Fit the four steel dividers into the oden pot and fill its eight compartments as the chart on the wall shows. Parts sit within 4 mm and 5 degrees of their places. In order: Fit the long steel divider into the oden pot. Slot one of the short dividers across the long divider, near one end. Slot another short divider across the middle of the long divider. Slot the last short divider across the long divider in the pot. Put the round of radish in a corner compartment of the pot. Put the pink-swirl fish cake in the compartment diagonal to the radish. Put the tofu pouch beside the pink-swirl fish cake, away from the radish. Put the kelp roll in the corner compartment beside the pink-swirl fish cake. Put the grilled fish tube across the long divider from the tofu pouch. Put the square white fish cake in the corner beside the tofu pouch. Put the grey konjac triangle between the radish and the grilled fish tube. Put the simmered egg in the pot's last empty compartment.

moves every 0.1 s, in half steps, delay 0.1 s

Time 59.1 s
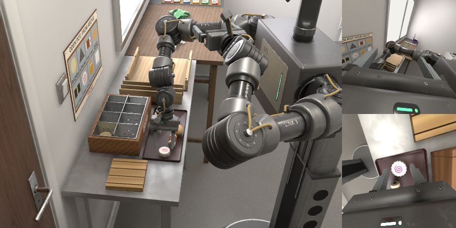C536 R496756548498597474400500510056e500661620 L534618531474507596597502526110e535629406

hold
R502514499
R502530499500500500497
R504536501
R502530501
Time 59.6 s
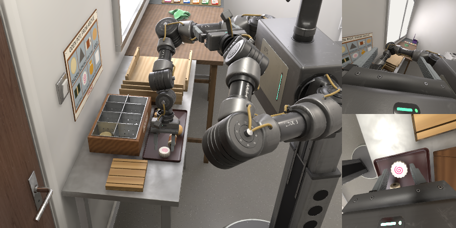C536 R497761548498597474400500510053e500664620 L534618531474507596597502526110e535629406

R500520500500502500497
R500510500
R500502500500500500497
hold
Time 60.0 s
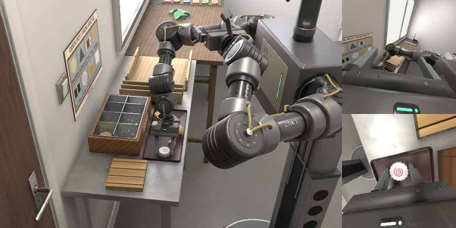C536 R497764548498597474401501510047e501667619 L534618531474507596597502526110e535629406

R500500500500500500497
hold
hold
hold
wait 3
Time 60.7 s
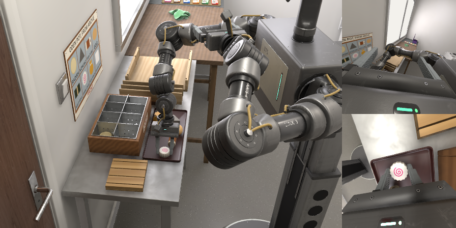C536 R497764548498597474401501510044e501667619 L534618531474507596597502526110e535629406

hold
R500500500500500500497
R500500500500500500496
R500500500500500500509
R500500500500500500497
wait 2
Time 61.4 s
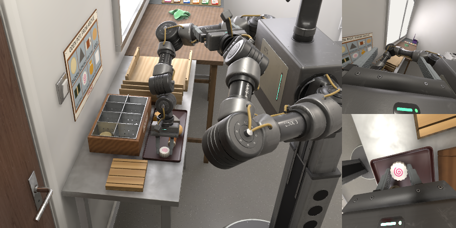C536 R497764548498597474401501510042e501667619 L534618531474507596597502526110e535629406

hold
hold
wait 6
R500484500
R497464503
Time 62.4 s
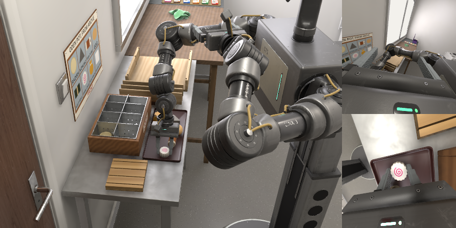C536 R497763548498597474401501510040e500666620 L534618531474507596597502526110e535629406

R481442514e497454518
R466428527e499440525
R451422538e505432536
R442424545
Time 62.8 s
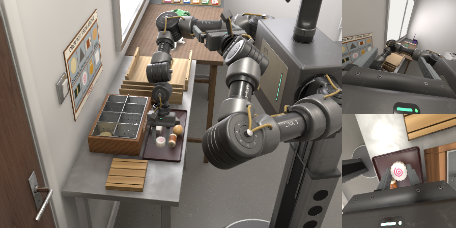C536 R490749553498597474401500510040e501654625 L534618531474507596597502526110e535629406

R435432549
R430442552
R424462559
R421480564
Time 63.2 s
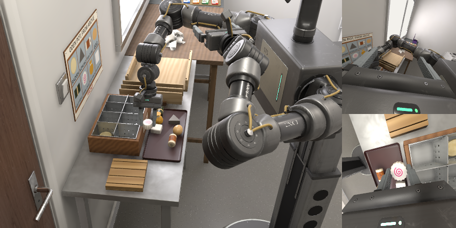C536 R475737564498597474401501510040e503645632 L534618531474507596597502526110e535629406

R426496558
R434504551
R454506535
R469504522501500502500
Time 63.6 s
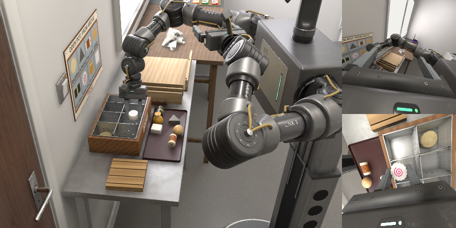C536 R461737575499597474401501510040e504645633 L534618532474507596597502526110e535629406

R485502511
R494500506
hold
R500500500
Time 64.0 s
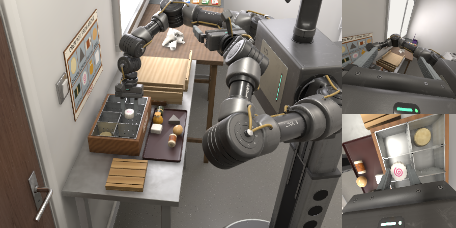C536 R459737577498597474401500510040e503645632 L534618531474507596597502526110e535629406

hold
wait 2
R502512499
R502528499
R500552500
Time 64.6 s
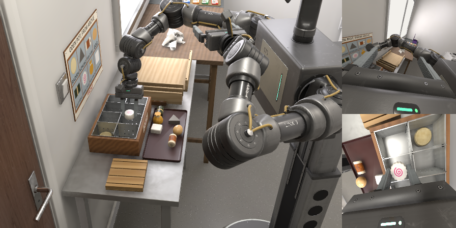C536 R459740577498597474401501510040e503647632 L534618531474507596597502526110e535629406

R498570501
R500572500
R500558500
R500540500
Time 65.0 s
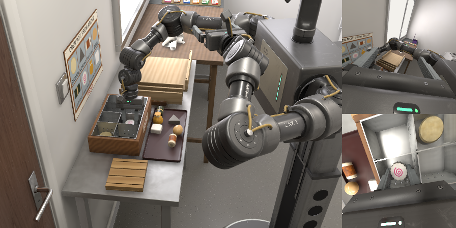C536 R459754577498597474401501510040e502655629 L534618531474507596597502526110e535629406

R502524499
R500512500
R500506500
hold
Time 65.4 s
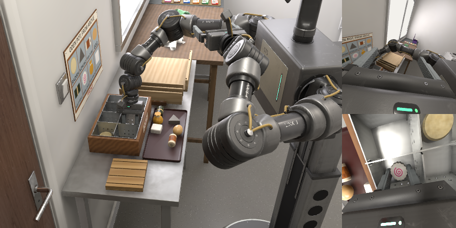C536 R459758577498597474401501510040e502658628 L534618531474507596597502526110e535629406

hold
R500500500500500500511
hold
hold
hold
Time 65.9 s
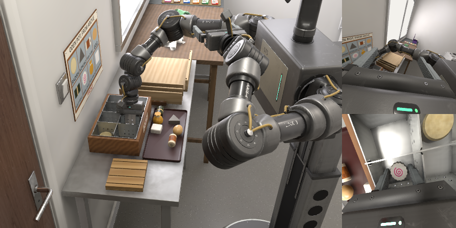C536 R459758577498597474401501510051e502658628 L534618531474507596597502526110e535629406

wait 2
R500490500
R500476500
R500456500
R502438499
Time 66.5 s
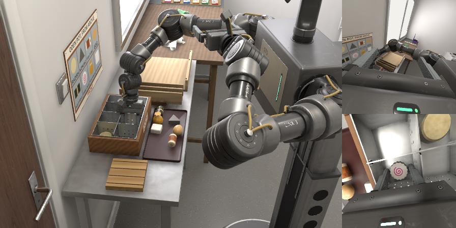C536 R459755577498597474401500510051e502655629 L534618531474507596597502526110e535629406

R500424500
R506420505500500500503e508444519
R531434526501500504500
R559452551504500507505
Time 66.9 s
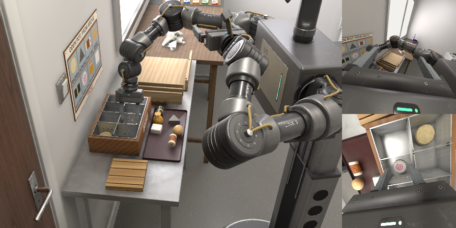C536 R460739577497597474401500510053e505644635 L534618531474507596597502526110e535629406

R579476566504500507500
R582494569502500508500
R579518568504500507500
R575534563505500509500
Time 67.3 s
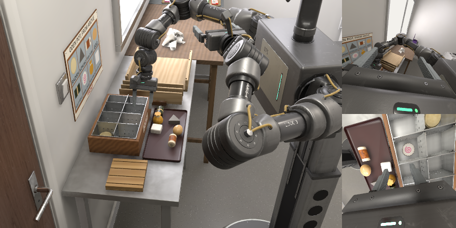C536 R476735591491597477401493510056e518643654 L534618532474507596597502526110e535629406

R559548549504500507500
R545554537504500505503
R528546523503500503500
R515532514501500502500
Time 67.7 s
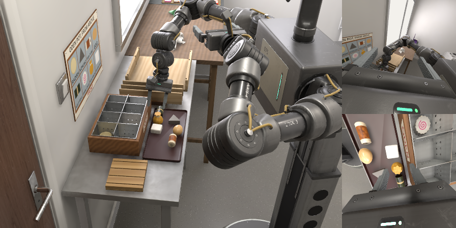C536 R488745601486597480401488510056e526649662 L534618531474507596597502526110e535629406

R506518506501500502500
R503508503
hold
hold
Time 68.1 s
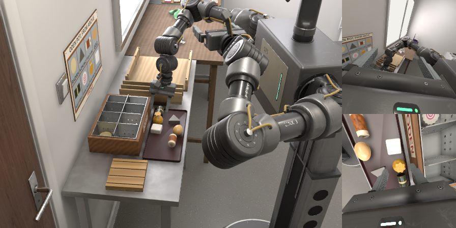C536 R489748603485597480401486510059e527651663 L534618531474507596597502526110e535629406

hold
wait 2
R500514500500500500497
R500532500500500500496e491510492
R496550501
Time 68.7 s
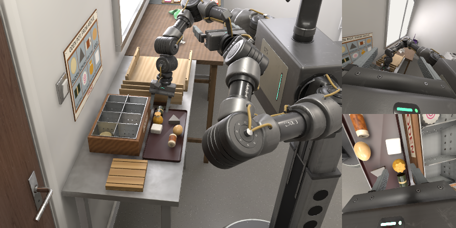C536 R489751603485597481401487510059e526652662 L534618531474507596597502526110e535629406

R492558500
R494550500500500500497
R496534501
R498518501500500500497
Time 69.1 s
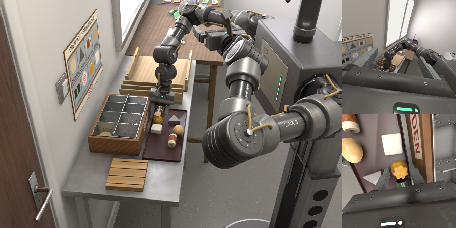C536 R488761603485597480401487510052e524657659 L534618531474507596597502526110e535629406

R500508500
R500502500501500502497
R500500500
R500500500500500500500
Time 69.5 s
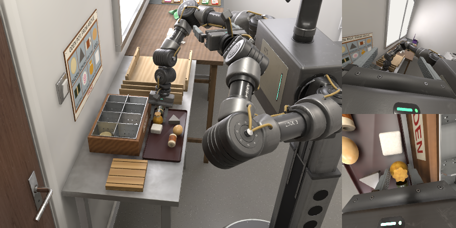C536 R488763603484597481401486510047e524658659 L534618531474507596597502526110e535629406

hold
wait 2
R500500500500500500497
R500500500500500500496
R500498500500500500509
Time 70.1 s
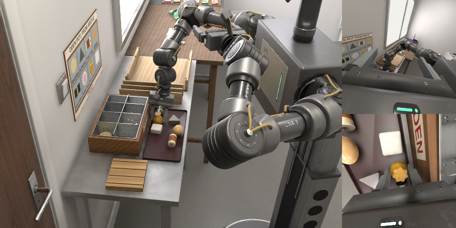C536 R488763603485597481401487510045e524658659 L534618531474507596597502526110e535629406

R500500500500500500497
hold
hold
hold
hold
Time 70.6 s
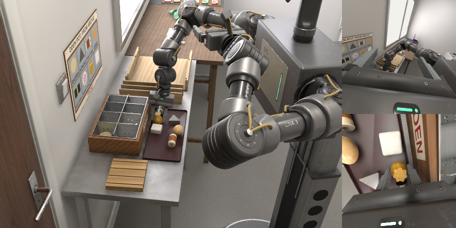C536 R488763603485597481401487510043e524658659 L534618531474507596597502526110e535629406

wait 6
R500484500
R500462500
R498432499
R493410498499500498500
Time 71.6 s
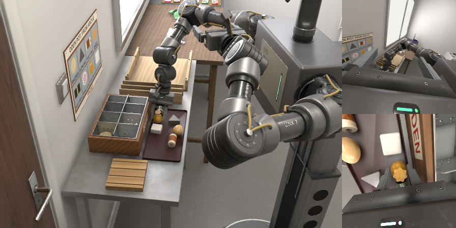C536 R488758603485597481401487510043e525654661 L534618532474507596597502526110e535629406

R479400492500500494500e494442500
R463404488499500490500e480440481
R436430482498500488500e461456460
R413460476498500486500
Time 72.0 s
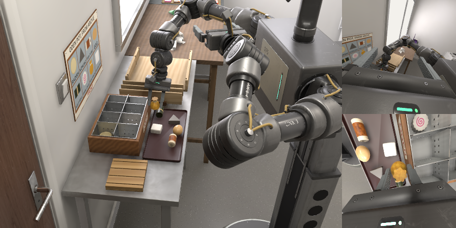C536 R482738601489597480401491510043e522643658 L534618532474507596597502526110e535629406

R411488475500500487500
R420500478500500492500
R443506484501500496500
R466502491499500498500
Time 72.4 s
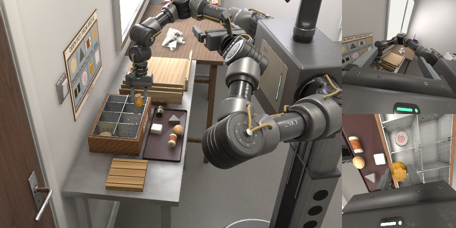C536 R464736597497598479401500510043e511642644 L534618531474507596597501526110e535629406

R482500495
R491500498500500500500
hold
hold
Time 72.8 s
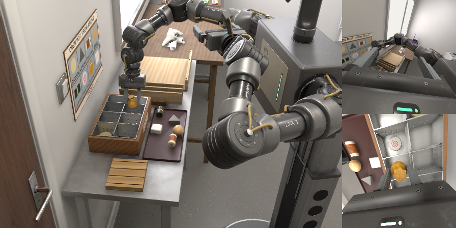C536 R460736596498598479401500510043e509643642 L534618532474507596597502526110e535629406

hold
hold
hold
R500512500
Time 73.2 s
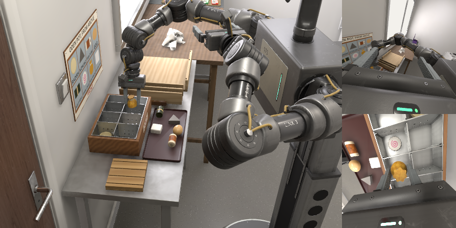C536 R460736596498598479401500510043e509643642 L534618531474507596597502526110e535629406

R500528500
R500554500
R500570500
R502570501
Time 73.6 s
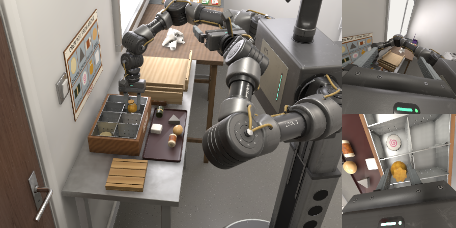C536 R460746595498598479401501510043e508649640 L534618531474507596597502526110e535629406

R502560499
R500542500
R500526500
R500512500
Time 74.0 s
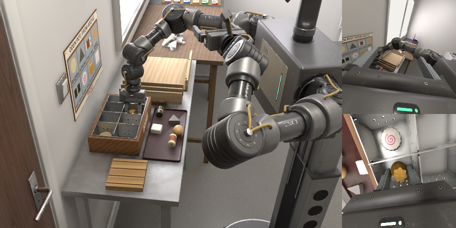C536 R460756596498598479401500510043e507655638 L534618531474507596597502526110e535629406

R502504499
hold
hold
R500502500500500500510
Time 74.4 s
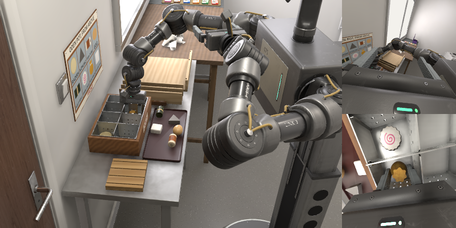C536 R461756595498598479401500510043e507655638 L534618531474507596597502526110e535629406

hold
hold
hold
hold
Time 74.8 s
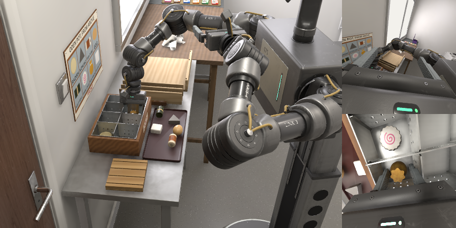C536 R461757596498598479401500510053e507655638 L534618531474507596597502526110e535629406

hold
R500490500
R500478500
R500460500
R500444500
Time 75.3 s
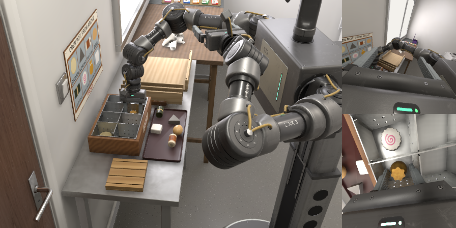C536 R460752596498598479401500510053e507653639 L534618531474507596597502526110e535629406

R500430500
R502428501499502498500
R511444509500516500500
R522464518500530500500
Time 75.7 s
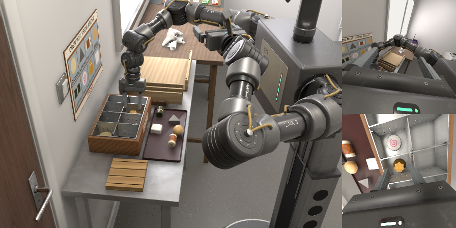C536 R461738596497598479401500515053e510645643 L534618531474507596597502526110e535629406

R528480523500536500500e530488543
R529486527498538501504e534492542
R531492526498538501500
R531494526498538501506
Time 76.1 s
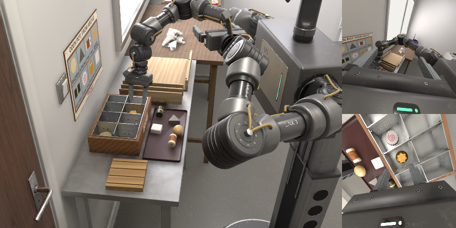C536 R468735602490597480410500544059e517643653 L534618532474507596597502526110e535629406

R533496526501538502500
R534500529500538500500
R533502528498536501500
R531504526498536501504
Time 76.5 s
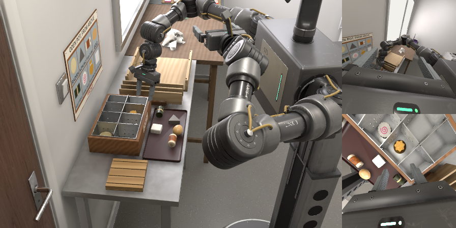C536 R474735608484597483424499565059e525645660 L534618531474507596597502526110e535629406

R531506526501538502500
R528510525501538502500
R526514523498538501500
R523518522498536501500
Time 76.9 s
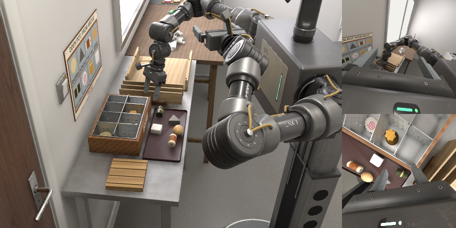C536 R480737613479597488446499584063e531647666 L534618531474507596597502526110e535629406

R523522520500536500500
R520526517500538500503
R517530516501538502500e503508503
R515534516501538502500e500510500
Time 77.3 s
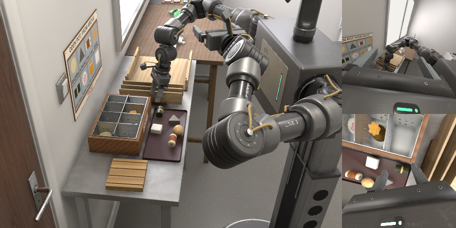C536 R485742617476597494471499596066e533649667 L534618532474507596597502526110e535629406

R515538514499536502500e499512498
R514540512498536501500e497516497
R512536511498534501500e496520493
R509532510500528500500
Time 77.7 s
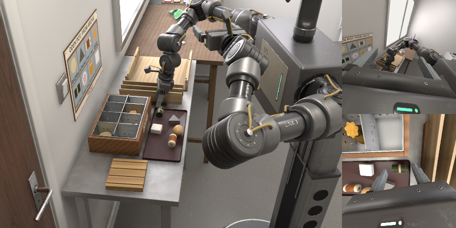C536 R488750620474597500497500600066e532652667 L534618531474507596597502526110e535629406

R506524506501520502500
R505514503501514502500
R504508501
R500502500500502500500
